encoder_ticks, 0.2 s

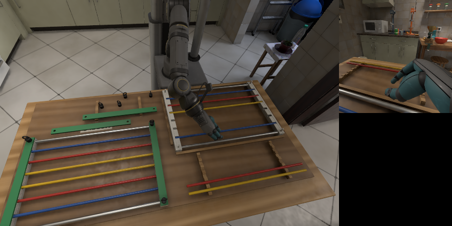R joints 24 19 13 98 70 39 -42, 589 40 93, 14 70 -70, 99 -9 10, 6, tips 13 26 105, 13 53 106, 5 37 62. Torso joints 357. Base. Camera 830 -222 612, -56 16 -82, 19 98 6
2317,2265,2193,3166,2847,2497,1565,6,13,26,105,13,53,106,5,37,62,357,0,0,2048

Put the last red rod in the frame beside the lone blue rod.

2249,2385,2200,3014,2818,2433,1614,6,13,26,105,13,53,106,5,37,62,357,0,0,2048
